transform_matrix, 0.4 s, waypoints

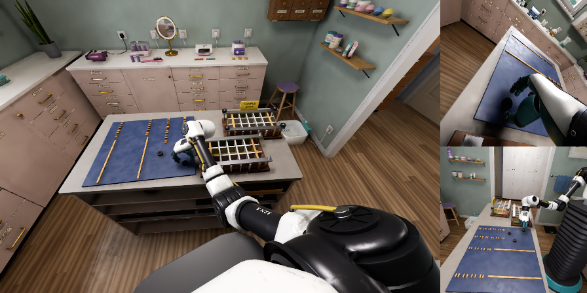R 563 -87 48, 1 2 -100, 48 87 2, 45, tips 15 17 124, 24 77 125, 6 77 125, -10 40 66, -21 39 60. Base. Head -26 48. Camera 64 -37 674, 60 -29 -75, -44 -90 0
matrix: -0.875 0.484 0.011 0.563 0.484 0.875 0.021 -0.087 0.000 0.024 -1.000 0.048; gripper: 0.045; thumb: 0.015 0.017 0.124; index: 0.024 0.077 0.125; middle: 0.006 0.077 0.125; ring: -0.010 0.040 0.066; little: -0.021 0.039 0.060
base: 0.000 0.000 0.000
head: -0.452 0.838

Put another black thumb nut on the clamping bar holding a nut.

matrix: -0.875 0.484 0.012 0.563 0.484 0.875 0.021 -0.085 0.000 0.024 -1.000 0.027; gripper: 0.046; little: -0.021 0.039 0.059
